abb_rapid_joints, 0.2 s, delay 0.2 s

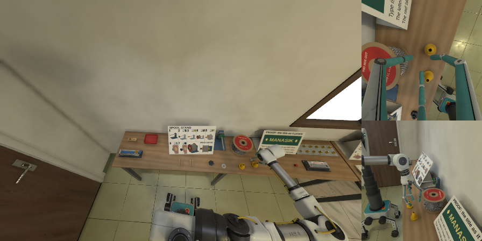R joints 39 83 -49 108 70 -73 -141, 511 -570 901, 21 -11 -97, -95 21 -23, 55, tips 0 -34 199, 29 17 200, -29 17 200. Torso joints 387. Base. Camera 66 -1 1905, 60 9 -79, 14 -99 -1
MoveAbsJ [38.6,83.1,-48.6,107.7,69.9,-72.8,-141.3], vmax, fine, tool0;
g_MoveTo 54.8;
Set_thumb [0.0,-34.3,199.4];
Set_index [29.1,16.9,199.7];
Set_middle [-29.1,16.6,199.7];
Set_torso [387.0];
Set_base [0.0,0.0,0.0];

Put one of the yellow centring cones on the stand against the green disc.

MoveAbsJ [46.0,74.2,-49.2,88.1,78.0,-85.7,-154.4], vmax, fine, tool0;
g_MoveTo 55.2;
Set_thumb [0.0,-34.1,199.7];
Set_index [29.3,17.0,199.7];
Set_middle [-29.4,16.7,199.8];
